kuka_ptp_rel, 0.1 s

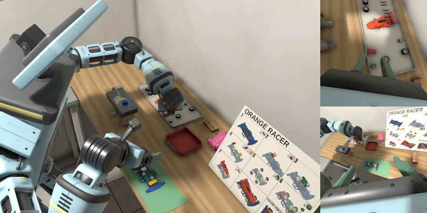R joints 76 60 -15 124 -75 81 1, 435 -228 371, 35 71 -61, 85 -51 -10, 110. L joints 110 34 -107 88 -109 104 153, 517 314 67, -9 60 -80, 99 12 -2, 41. Torso joints 432. Base. Camera 517 -883 1039, -3 78 -62, 100 2 -2

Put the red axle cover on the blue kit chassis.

L: PTP_REL {A1 -0.08, A2 -0.10, A3 -0.14, A4 -0.19, A5 -0.20, A6 0.13, A7 0.62}
